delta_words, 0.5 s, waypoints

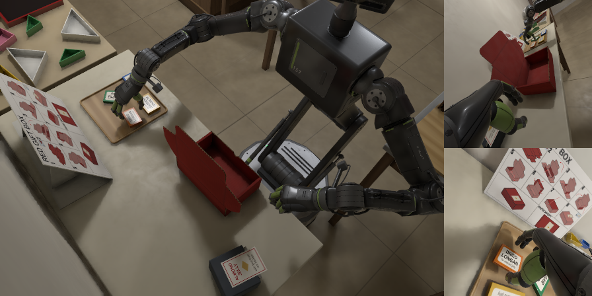R -280 1121 832, 0 100 0, -85 0 -52, 61, tips 15 8 124, 23 84 125, 6 85 125, -10 40 66, -21 39 59. L 237 1019 434, -17 98 5, 94 18 -29, 30, tips 15 -24 124, 23 -69 126, 6 -69 125, -10 -40 66, -22 -39 59. Base. Camera 1171, 4 85 52, 100 -5 0

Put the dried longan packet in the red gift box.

R down 30 tipaway 0 close 1t500500499i500500500m500500500r500500500l500500500 L right 0 open 1t500500500i500500500m500500501r500500501l500500500
